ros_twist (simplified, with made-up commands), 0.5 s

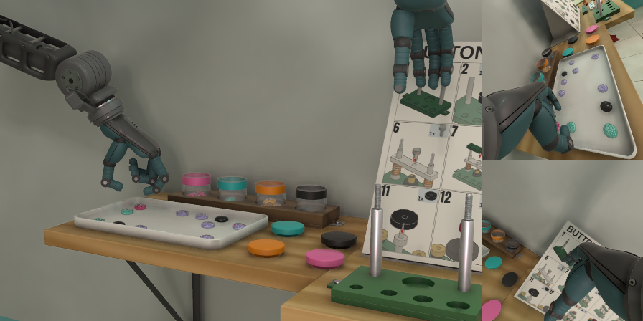R 330 -415 250, 0 0 -100, 100 0 0, 96, tips 15 -12 123, 21 106 124, 4 106 125, -13 107 122. L 352 75 37, -6 11 -99, -50 85 13, 20, tips 17 -22 106, 17 -72 108, 7 -43 74, -10 -40 66. Camera -616 -686 312, 86 48 -17, 49 -87 0

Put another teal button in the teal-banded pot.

right_twist: {linear: {x: 0.000, y: 0.000, z: 0.000}, angular: {x: 0.00, y: 0.00, z: 0.00}}
right_gripper: {position: 0.096}
right_thumb: {thumb_x: 0.000, thumb_y: 0.000, thumb_z: 0.000}
right_index: {index_x: 0.000, index_y: 0.000, index_z: 0.000}
right_middle: {middle_x: 0.000, middle_y: 0.000, middle_z: 0.000}
right_ring: {ring_x: 0.000, ring_y: 0.000, ring_z: 0.000}
left_twist: {linear: {x: -0.005, y: 0.012, z: -0.024}, angular: {x: 0.00, y: 0.00, z: -0.01}}
left_gripper: {position: 0.021}
left_thumb: {thumb_x: 0.000, thumb_y: 0.000, thumb_z: 0.000}
left_index: {index_x: 0.000, index_y: 0.000, index_z: 0.000}
left_middle: {middle_x: 0.000, middle_y: 0.000, middle_z: 0.000}
left_ring: {ring_x: 0.000, ring_y: 0.000, ring_z: 0.000}
